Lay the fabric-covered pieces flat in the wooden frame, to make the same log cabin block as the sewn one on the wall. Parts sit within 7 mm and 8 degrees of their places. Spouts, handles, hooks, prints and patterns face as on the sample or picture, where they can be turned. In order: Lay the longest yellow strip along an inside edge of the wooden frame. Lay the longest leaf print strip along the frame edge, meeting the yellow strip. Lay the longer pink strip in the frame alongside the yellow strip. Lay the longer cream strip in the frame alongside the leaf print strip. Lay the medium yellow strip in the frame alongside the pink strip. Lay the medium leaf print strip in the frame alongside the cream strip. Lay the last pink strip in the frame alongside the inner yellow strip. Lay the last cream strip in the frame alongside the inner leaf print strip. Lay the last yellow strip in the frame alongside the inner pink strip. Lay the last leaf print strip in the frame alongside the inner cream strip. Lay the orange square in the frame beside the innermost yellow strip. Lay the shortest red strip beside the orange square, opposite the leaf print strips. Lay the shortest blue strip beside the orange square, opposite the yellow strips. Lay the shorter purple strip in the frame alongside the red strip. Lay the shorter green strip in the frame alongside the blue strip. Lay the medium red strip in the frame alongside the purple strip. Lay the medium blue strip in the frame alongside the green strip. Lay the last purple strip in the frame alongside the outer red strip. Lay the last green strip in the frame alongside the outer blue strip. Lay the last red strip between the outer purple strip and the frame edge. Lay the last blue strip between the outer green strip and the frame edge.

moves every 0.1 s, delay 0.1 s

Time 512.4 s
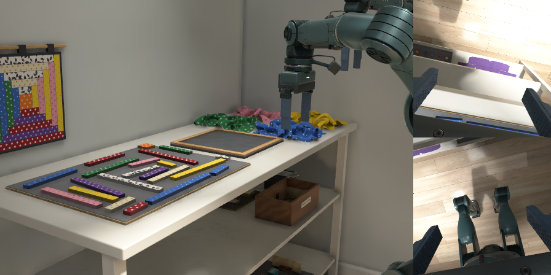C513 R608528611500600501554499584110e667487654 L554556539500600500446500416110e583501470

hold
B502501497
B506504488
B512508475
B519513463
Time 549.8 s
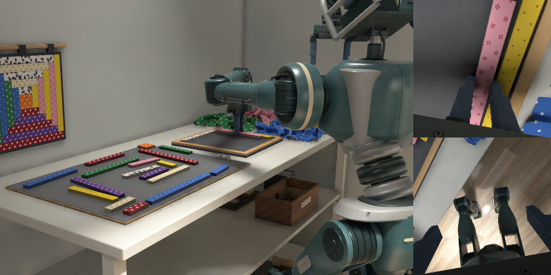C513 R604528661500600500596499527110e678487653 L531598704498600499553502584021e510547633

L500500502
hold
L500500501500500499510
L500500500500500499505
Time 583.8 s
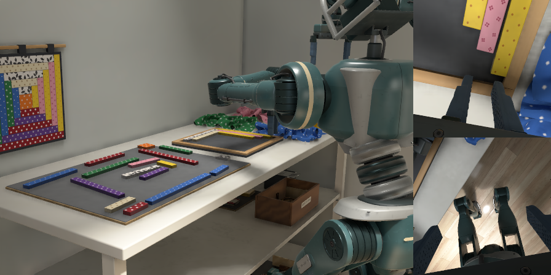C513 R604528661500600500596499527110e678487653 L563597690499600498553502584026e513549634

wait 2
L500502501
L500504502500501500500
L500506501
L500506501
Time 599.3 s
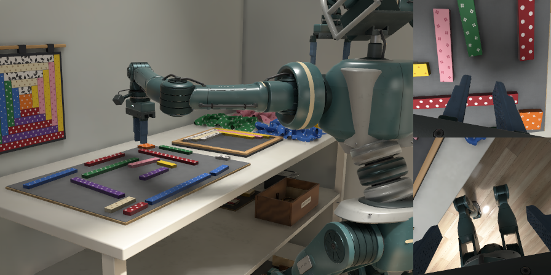C513 R604527661501600501596499528110e678487654 L449588619500600499442501581030e482542553

B519473546
B520471549
B519473546
B516478538
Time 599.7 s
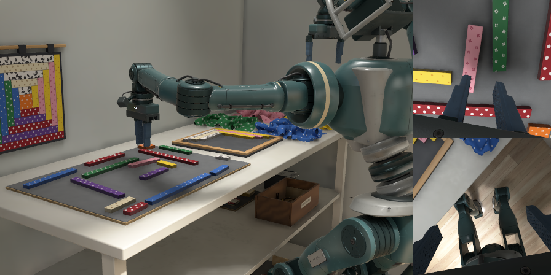C513 R601528670500600500592499540110e675487671 L453588608500600499432501573030e493542547

B510486525
hold
hold
hold
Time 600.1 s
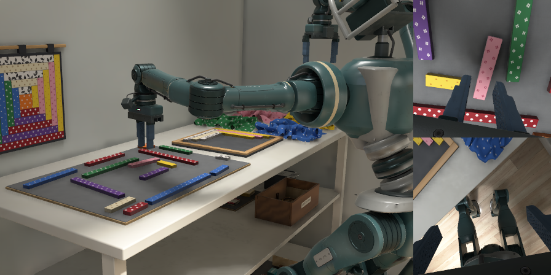C513 R599527673500600500589499546110e672487681 L455588602500600499428501569030e500542543

hold
hold
hold
L499504500
L499508501
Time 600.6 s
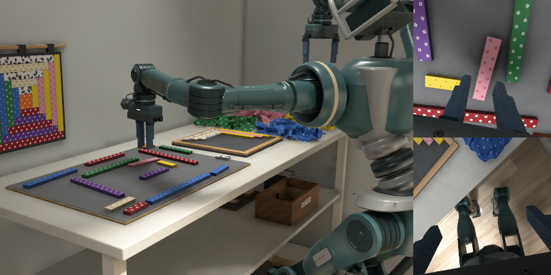C513 R599528673500600500589499546110e672487681 L454588602500600498428501569030e500542543

L498514501
L498518502
L498520502500501499500
L498519501
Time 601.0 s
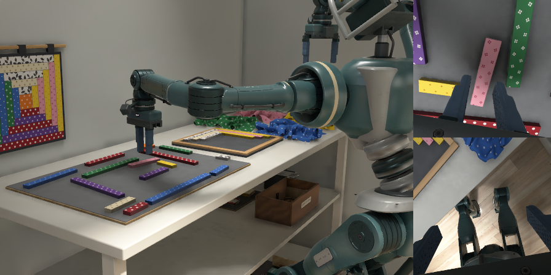C513 R599528673500600500589499546110e672487681 L454593603500600498428501569030e500542544

L499515501
L500510501
L500505500
hold
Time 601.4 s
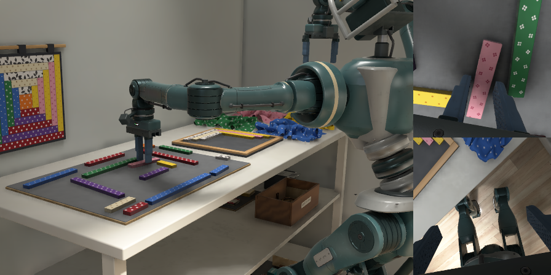C513 R599528673500600500589499546110e672487681 L453600603501600498428502570030e500542545

hold
L500500500501500500487
hold
L500500500500500500500
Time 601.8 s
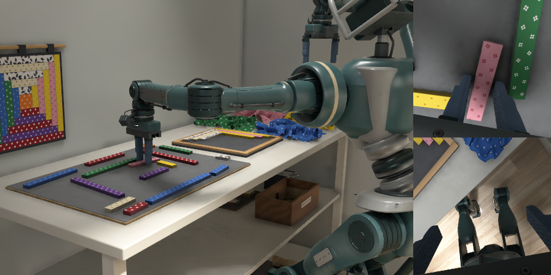C513 R599528673500600500589499546110e672487681 L453600603501600499428501570029e500542544

hold
hold
L500500500500500500495
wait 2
L500492500
L501484502500501500500
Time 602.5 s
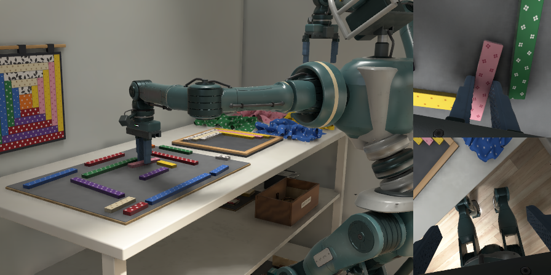C513 R599528673500600500589499546110e672487681 L453600603501600499428501570021e500542544

L508475508500505500500
L517473517500510500500
L527479529500514500500
L534489537500517500500
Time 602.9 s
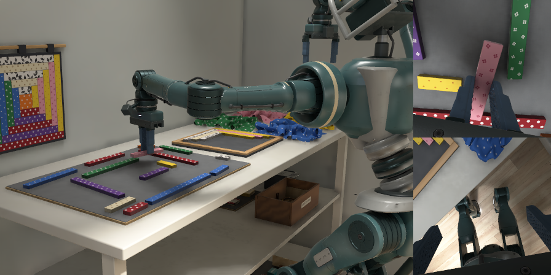C513 R599528673500600500589499546110e672487681 L457591606501600499433501575021e499542545

L537496540500519500500
L538499541500519500500
L538501541500519499500
L538501540500519499500
